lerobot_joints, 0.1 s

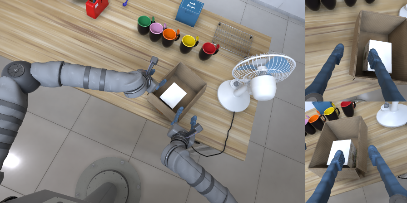R joints 30 55 -44 141 152 112 42, 519 -279 230, 82 -16 -55, -27 -95 -12, 56. L joints 90 12 -98 89 -146 68 45, 656 -104 230, 60 -31 -74, -45 -89 0, 57. Camera 259 -95 1000, 34 -2 -94, 27 -96 12
{"right_j1.pos": 29.7, "right_j2.pos": 54.8, "right_j3.pos": -44.1, "right_j4.pos": 141.3, "right_j5.pos": 151.8, "right_j6.pos": 111.8, "right_j7.pos": 41.8, "right_grip.pos": 45, "left_j1.pos": 89.6, "left_j2.pos": 12.0, "left_j3.pos": -97.6, "left_j4.pos": 89.3, "left_j5.pos": -146.5, "left_j6.pos": 68.5, "left_j7.pos": 44.9, "left_grip.pos": 46}

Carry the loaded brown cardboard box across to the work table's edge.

{"done": true}
